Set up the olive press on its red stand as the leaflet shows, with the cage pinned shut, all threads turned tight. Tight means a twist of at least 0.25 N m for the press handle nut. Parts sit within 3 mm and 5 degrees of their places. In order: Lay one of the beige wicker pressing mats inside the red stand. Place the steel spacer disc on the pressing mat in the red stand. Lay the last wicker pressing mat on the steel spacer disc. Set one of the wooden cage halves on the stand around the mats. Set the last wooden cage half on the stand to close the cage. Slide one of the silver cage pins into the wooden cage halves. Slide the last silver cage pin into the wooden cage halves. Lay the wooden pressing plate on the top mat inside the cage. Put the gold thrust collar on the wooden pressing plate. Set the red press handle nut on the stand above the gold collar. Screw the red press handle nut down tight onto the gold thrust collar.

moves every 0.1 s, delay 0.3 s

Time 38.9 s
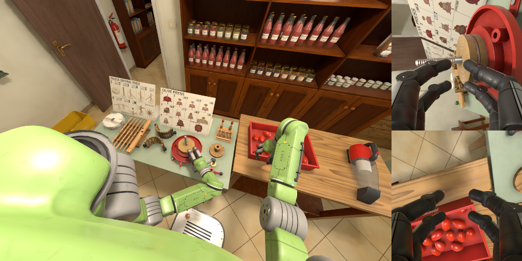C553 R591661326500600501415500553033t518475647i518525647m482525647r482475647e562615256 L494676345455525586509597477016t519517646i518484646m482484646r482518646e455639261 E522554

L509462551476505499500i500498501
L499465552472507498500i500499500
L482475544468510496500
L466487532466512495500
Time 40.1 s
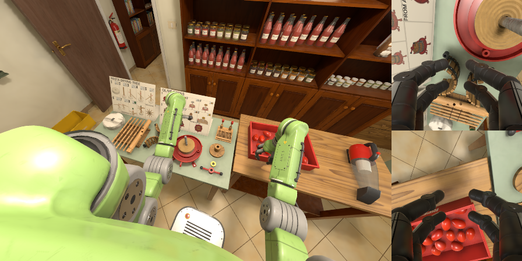C553 R591661326500600501415500553033t518475647i518525647m482525647r482475647e562615256 L462663381494599511484510402023t519519647i518481646m482481647r482519647e460619299 E522554

L449526494
L457523495500500501500
L472521496
L488518498
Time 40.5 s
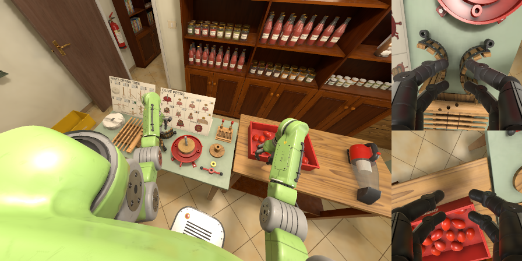C553 R591660326500600501415500553033t518475647i518525647m482525647r482475647e562615255 L437675380501600500478500403023t519519647i518481646m482481647r482519647e451620304 E522554

L497512499
hold
hold
hold
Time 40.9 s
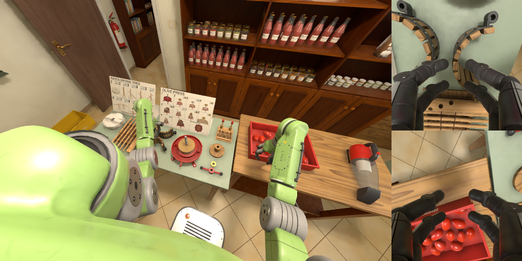C553 R591661326500600500415500553033t518475647i518525647m482525647r482475647e562615255 L429683379500600499478499403023t519519647i518481646m482481647r482519647e448622305 E522554

hold
hold
L501499499
hold
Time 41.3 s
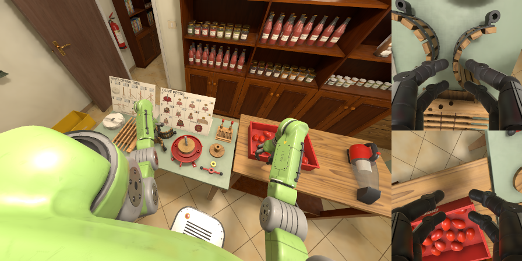C553 R591660326500600501415500553033t518475647i518525647m482525647r482475647e562615256 L429683379500600500478500402023t519519647i518481646m482481647r482519647e448622304 E522554

L501498499
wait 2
L501508498
L501516498
L501518498
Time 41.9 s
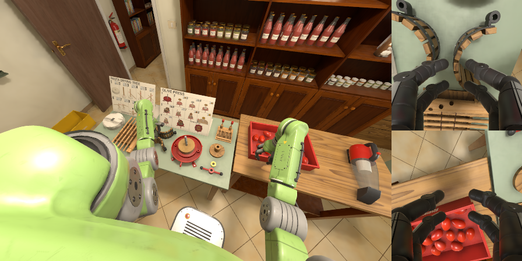C553 R591661326500600500415500553033t518475647i518525647m482525647r482475647e562615255 L429683379500600500478500402023t519519647i518481646m482481647r482519647e448622304 E522554

L501518498501500500500t500497500i500502500m500503500r500497500
L501517498t500495500i500505500m500505500r500495500
L500513499t500495500m500505500r500495500
L500507499t500495500i500505500m500506500r500494500
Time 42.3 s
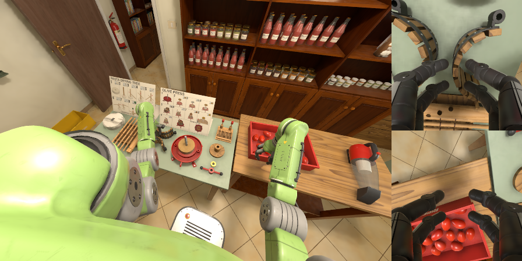C553 R591661326500600500415500553033t518475647i518525647m482525647r482475647e562615256 L430689379500600500478500402023t519519647i518481646m482481647r482519647e448624304 E522554

Lt500495500i500505500m500506500r500494500
Lt500495500i500505500m500506500r500494500
Lt500500499i500505500m500501500r500497500
Lt500493497i500508497m500510496r500490496
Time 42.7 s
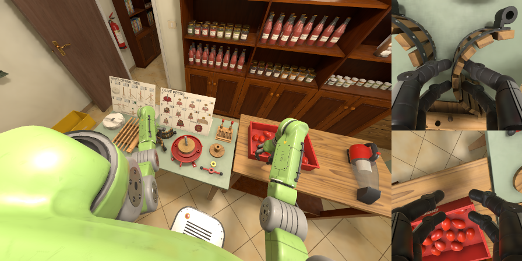C553 R591661326500600500415500553033t518475647i518525647m482525647r482475647e562615255 L430695379500600500478500402011t519513647i518486647m482487647r482513647e448625304 E522554

Lt500480490i500526485m500529484r500472484
Lt500469481i500540471m500542469r500458469
Lt500467478i500544466m500546464r500455464
hold
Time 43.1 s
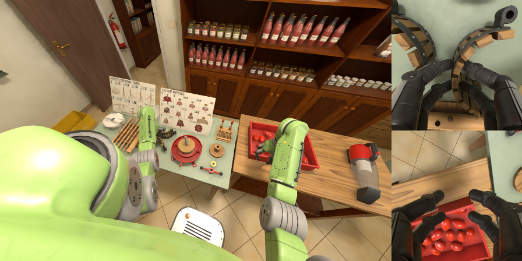C553 R591661326500600500415500553033t518475647i518525647m482525647r482475647e562615256 L430695379500600500478500402005t518510646i518489646m482489647r482510647e448625304 E522554

Li500543467m500545465r500456466
Lt500469479
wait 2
L500497498
hold
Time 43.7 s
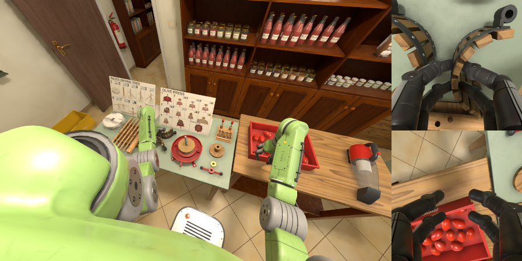C553 R591661326500600500415500553033t518475647i518525647m482525647r482475647e562615255 L430695379500600500478500402003t518509645i518490646m482490646r482509646e448625304 E522554

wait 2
L501489499e500500501
L504478499e501498501
L512467500500501500500e504495501
Re500500501 L522460499e508490502
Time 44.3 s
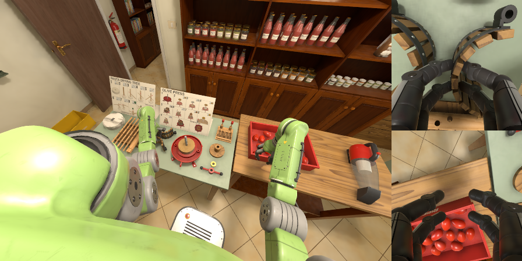C553 R591660326500600500415500553033t518475647i518525647m482525647r482475647e562615255 L430694379500600500478500402003t518509645i518490646m482490646r482509646e448625303 E522554

L533455501499501500500
L540454503499501500500
L545457511499502500500
L547463519
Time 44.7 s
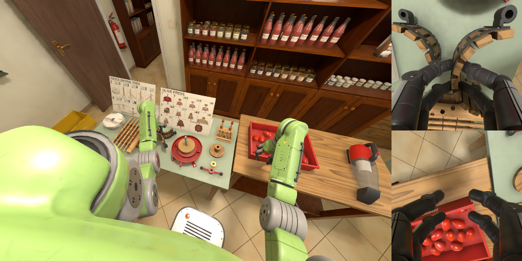C553 R591661326500600500415500553033t518475647i518525647m482525647r482475647e563616255 L436680379500600501477501403003t518509645i518490646m482490646r482509646e452623303 E522554

L548470527498502500500
L549478529
L553489516499502499500
L557499497500502499500
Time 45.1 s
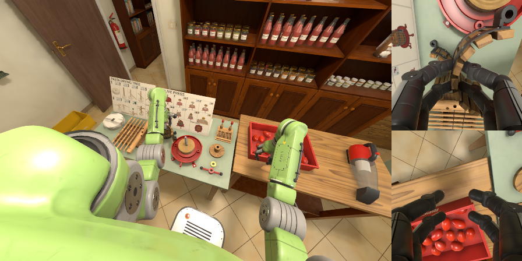C553 R591661326500600501415500553033t518475647i518525647m482525647r482475647e562616256 L456663386499600500475500403003t518509645i518490646m482490646r482509646e458613312 E522554

L552507479500502500500
L542513469
L527520472500501500500e509518479
L515524480e504518486
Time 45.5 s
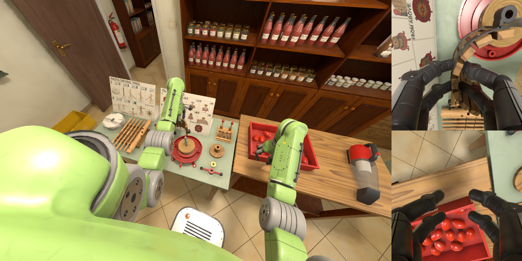C553 R591662325500600500415500553033t518475647i518525647m482525647r482475647e562616254 L479661390499600498472498404003t518509645i518490646m482490646r482509646e468609313 E522554

L506522488e501513492
Re501499502 L501516494e500509495
L499509497500500499500
hold
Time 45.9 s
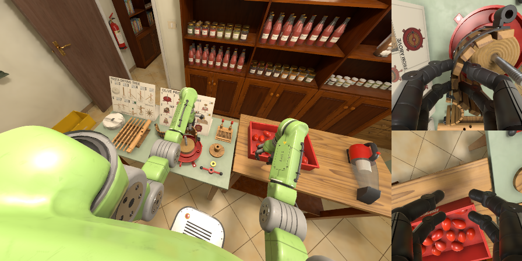C553 R591660326500600501415500553033t518475647i518525647m482525647r482475647e562615256 L490668380499600498471498404003t518509645i518490646m482490646r482509646e470615307 E522554

L500499498
L500499498
Lt501470480i500543466
hold
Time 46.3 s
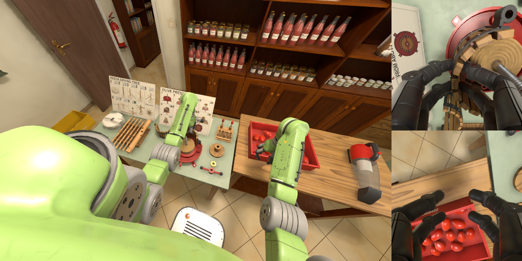C553 R591660326500600500415500553033t518475647i518525647m482525647r482475647e562615255 L490672379499600498471498404003t518509645i518490646m482490646r482509646e470616305 E522554

hold
hold
hold
L499499498
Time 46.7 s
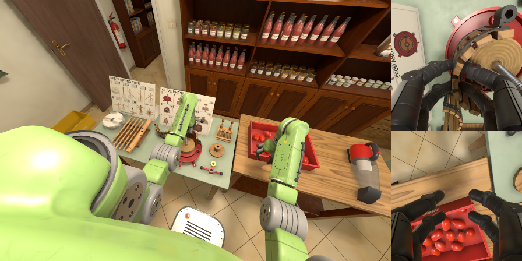C553 R591660326500600500415500553033t518475647i518525647m482525647r482475647e562615255 L490672379499600498471498404003t519509645i518490646m482490646r482509646e470617306 E522554

hold
hold
hold
L499501495500501500500
L497503490
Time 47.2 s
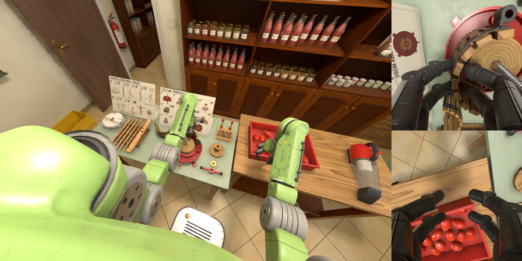C553 R591660326500600501415500553033t518475647i518525647m482525647r482475647e562615256 L489672379499600498471498404003t519509645i518490646m482490646r482509646e470617305 E522554

L496503489500501500500
L496501490500501500500
L498501492
L499502495
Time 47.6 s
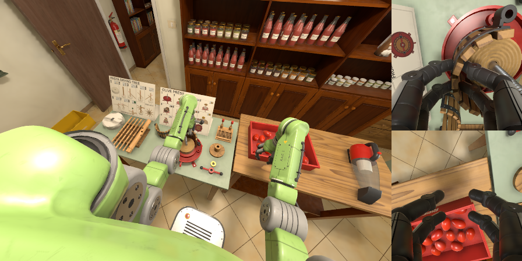C553 R591660326500600500415500553033t518475647i518525647m482525647r482475647e562615255 L488674376499600498469498405003t519509645i518490646m482490646r482509646e469618302 E522554

L499501497
hold
L500499499
hold
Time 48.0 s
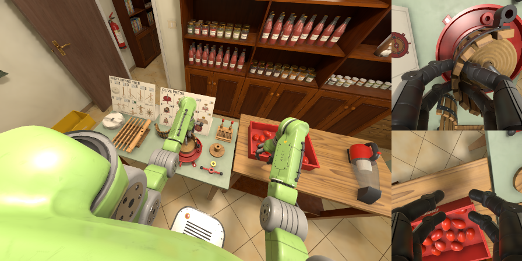C553 R591660326500600501415500553033t518475647i518525647m482525647r482475647e562615256 L488675374499600499469498405003t519509645i518490646m482490646r482509646e468619301 E522554

hold
hold
L501499499
hold
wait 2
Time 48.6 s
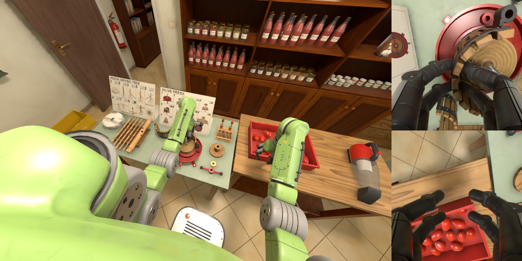C553 R591660326500600501415500553033t518475647i518525647m482525647r482475647e562615256 L488675374499600498469498405003t519509645i518490646m482490646r482509646e468619301 E522554

Lt500484492i500525486m500526486r500474486
Lt500499500i500501500m500501500r500499500
Lt500501500i500499500m500499500r500501500
Lt500501500i500499500m500499500
Lt500501499i500499499m500499499r500501499
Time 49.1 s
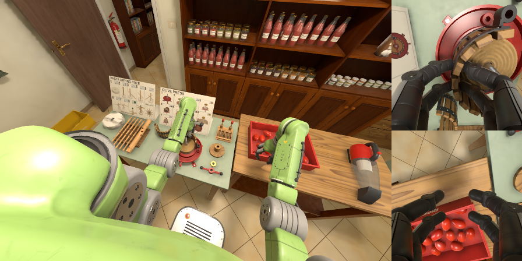C553 R591660326500600500415500553033t518475647i518525647m482525647r482475647e562615256 L488675374499600498469498405005t518510646i518489646m482490647r482510647e468619301 E522554

Lt500502499i500499499m500499499r500502499
Lt500507500i500494500m500493500r500508500
Li500493500r500507500
Li500495501m500495500
hold
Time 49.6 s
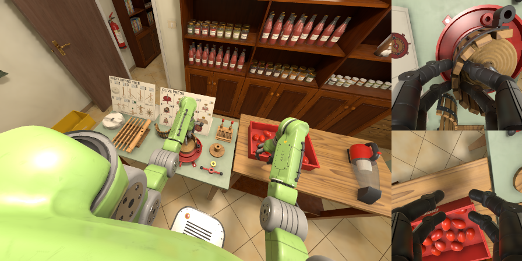C553 R591660326500600500415500553033t518475647i518525647m482525647r482475647e562615256 L488675374499600498469498405013t518514646i518486646m482486646r482514646e468619301 E522554

hold
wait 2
L499498499
L499493499
L500484499
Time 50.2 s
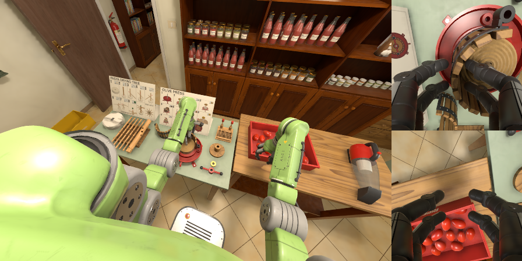C553 R591660326500600501415500553033t518475647i518525647m482525647r482475647e562615256 L488675374499600498469498405022t518519646i518480647m482481646r482519646e468619301 E522554

L494474501t500501500
L484466504
L468473509
L451492514500501500500
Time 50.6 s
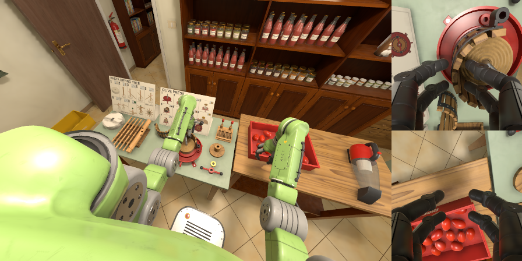C553 R591660326500600500415500553033t518475647i518525647m482525647r482475647e562615256 L487668374499600499469498405022t518519646i518480647m482481646r482519646e468617301 E522554

L441507518501501500500
L439514519
L440518518
L442523517501501500500
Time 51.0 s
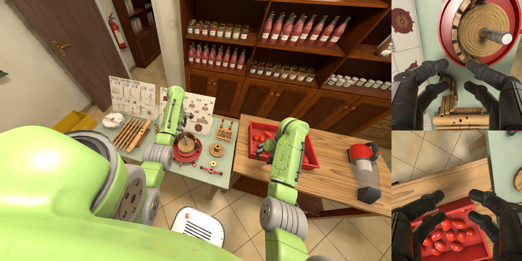C553 R591660326500600501415500553033t518475647i518525647m482525647r482475647e562615256 L468663381500600499468499405023t518520646i518480647m482481646r482519646e461614305 E522554

L448526515
L457525512
L470523508502500501500
L484520504
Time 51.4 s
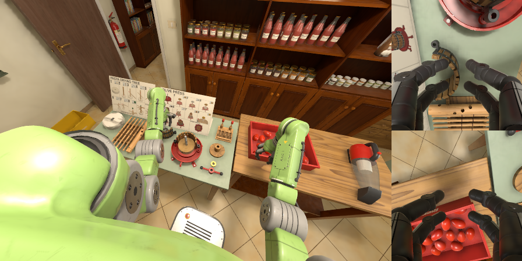C553 R591660326500600501415500553033t518475647i518525647m482525647r482475647e562615255 L443673388501600499467499406023t518520646i518481647m482481646r482519646e452615312 E522554

L494514500
L500506499
hold
hold
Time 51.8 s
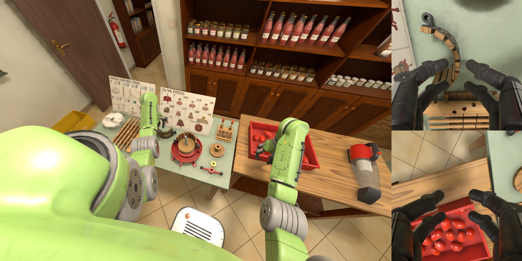C553 R591660326500600501415500553033t518475647i518525647m482525647r482475647e562615255 L434682391501600499467500405023t518520646i518481647m482481646r482519646e448617315 E522554

hold
hold
L501506499
L501514499500501500500
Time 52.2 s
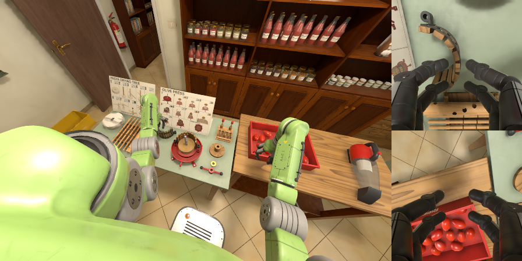C553 R591660326500600501415500553033t518475647i518525647m482525647r482475647e562615256 L434682391500600500467500406023t518520646i518481647m482481646r482519646e448617315 E522554

L501518499
L501517499t500498500i500503500m500502500r500498500
L501515499t500496500i500505500m500505500r500496500
L501512498i500505500r500496500
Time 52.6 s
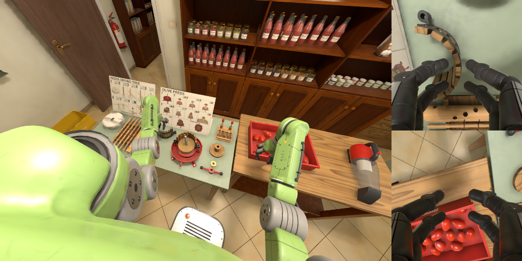C553 R591660326500600501415500553033t518475647i518525647m482525647r482475647e562615256 L435688391500600500466500406023t518520646i518481647m482481646r482519646e448618315 E522554

L500507498t500496500i500506500m500505500r500496500
Lt500496500i500506500m500505500r500496500
Lt500496500i500506500m500505500r500496500
Lt500496500i500506499m500505500r500496500
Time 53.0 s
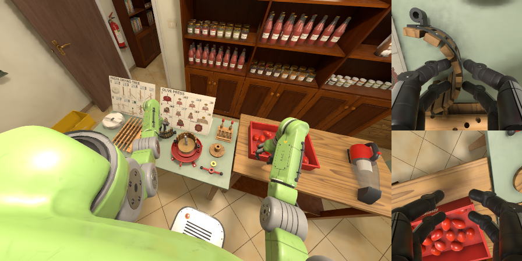C553 R591660326500600500415500553033t518475647i518525647m482525647r482475647e562615255 L435694391500600500466500406014t518515646i518486647m482485647r482515646e448619316 E522554

Lt500501500i500501499m500505500r500495500
Lt500494497i500511495m500510496r500490496
Lt500481490i500529483m500527484r500473484
Lt500470482i500542469m500541469r500459470
Lt500468479i500544465m500543465r500456466
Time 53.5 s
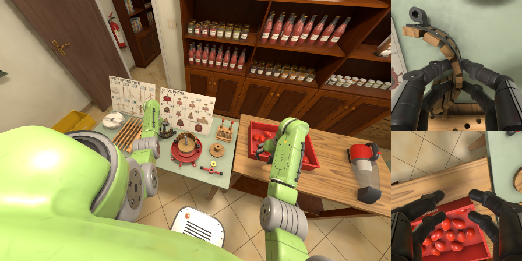C553 R591660326500600500415500553033t518475647i518525647m482525647r482475647e562615255 L435693391500600500466500406008t518513647i518489647m482490647r482512647e448619316 E522554

Lt500469480i500544466m500542466r500457467
hold
hold
L501498499
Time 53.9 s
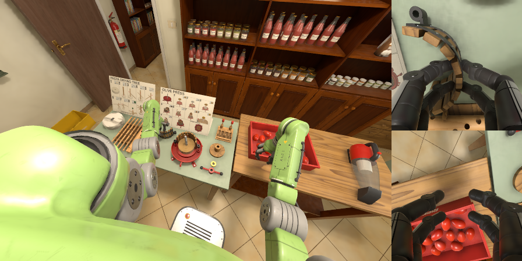C553 R591660326500600500415500553033t518475647i518525647m482525647r482475647e562615255 L435694391500600500466500406003t519510645i518491646m482491646r482510646e448619315 E522554

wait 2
R509500494500503500500 L502487498
R519500489500506500500 L505475498
R530499482500509500500 L516464496e507498495
R537499478500511500500 L528457494e512497494
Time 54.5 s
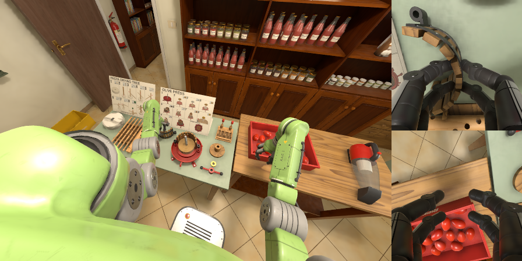C553 R593660325500600500416500554033t518475647i518525647m482525647r482475647e563615255 L435692391500600500466500406003t519510645i518491646m482491646r482510645e449619315 E522554

R539500478500511500500 L538452492500501500500
R537500479500510500500 L545450491
R528500483500508500500 L547451491
R518499489500506500500 L547451491499501500500
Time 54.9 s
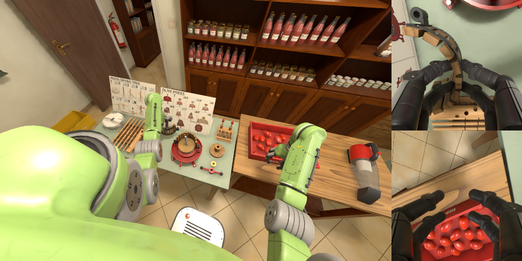C553 R607660317500600500425500566033t518475647i518525647m482525647r482475647e567615253 L446675389500600501466501406003t519510645i518491646m482491646r482510645e453618312 E522554

R508499495 L547451491
R502499498500501499500 L547451490499501499500
L549453488
L551459484500501499500
